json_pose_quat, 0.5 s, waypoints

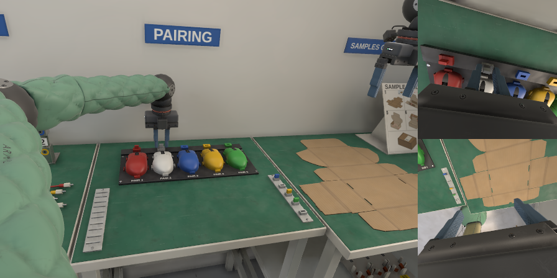R 644 -439 331, 0 0 -100, 0 -100 0, 110. L 977 124 39, 0 0 -100, -3 -100 0, 25. Base. Camera 123 217 494, 85 -27 -45, -26 -96 8
{"right": {"position": [0.644, -0.439, 0.331], "rotation": [0.001, -1.000, 0.000, 0.001], "gripper": 0.110}, "left": {"position": [0.977, 0.124, 0.039], "rotation": [0.002, -1.000, 0.015, 0.000], "gripper": 0.025}, "base": [0.000, 0.000, 0.000]}

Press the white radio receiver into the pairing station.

{"right": {"position": [0.644, -0.439, 0.332]}, "left": {"position": [0.978, 0.137, 0.053]}}
